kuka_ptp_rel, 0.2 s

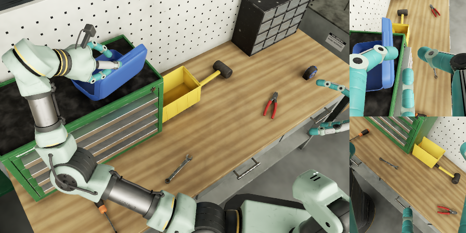R joints 96 34 -29 122 -103 100 -82, 349 -42 1359, 24 84 -49, 92 -36 -17, 142, tips 0 -82 147, 71 41 147, -71 41 147. L joints 159 76 -93 65 -117 139 -143, 359 539 1415, 68 -46 -57, -32 -89 34, 32, tips 0 24 146, 21 -12 147, -21 -12 147. Torso joints 374. Camera -209 302 2010, 58 5 -81, 16 -99 5

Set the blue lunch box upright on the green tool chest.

R: PTP_REL {A1 0.05, A2 0.03, A3 0.02, A4 -0.11, A5 0.06, A6 0.04, A7 -0.09}
L: PTP_REL {A1 -3.37, A2 4.53, A3 6.05, A4 6.01, A5 0.29, A6 3.57, A7 0.17}
L: GRIP(31.7)
